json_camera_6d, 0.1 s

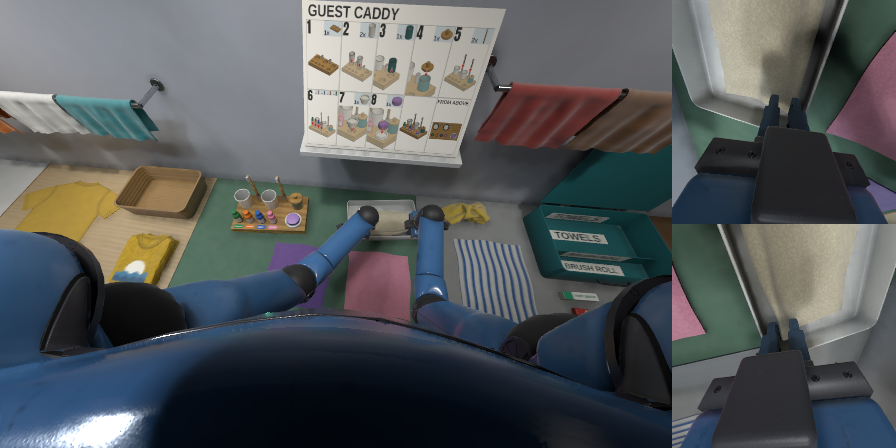R 313 24 954, 0 23 97, -1 -97 23, 16. L 102 28 954, -1 23 97, 0 97 -23, 16. Base. Camera 901, 0 -47 -88
{"right": {"position": [0.313, 0.024, 0.954], "rotation": [-1.000, 0.010, -0.005, -0.011, -0.973, 0.229], "gripper": 0.016}, "left": {"position": [0.102, 0.028, 0.954], "rotation": [1.000, -0.001, 0.007, 0.003, 0.973, -0.229], "gripper": 0.016}, "base": [0.000, 0.000, 0.000]}

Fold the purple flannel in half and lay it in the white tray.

{"right": {"position": [0.313, 0.024, 0.954], "rotation": [-1.000, 0.010, -0.005, -0.011, -0.973, 0.231], "gripper": 0.016}, "left": {"position": [0.101, 0.027, 0.953], "rotation": [1.000, -0.002, 0.007, 0.003, 0.973, -0.231], "gripper": 0.016}, "base": [0.000, 0.000, 0.000]}
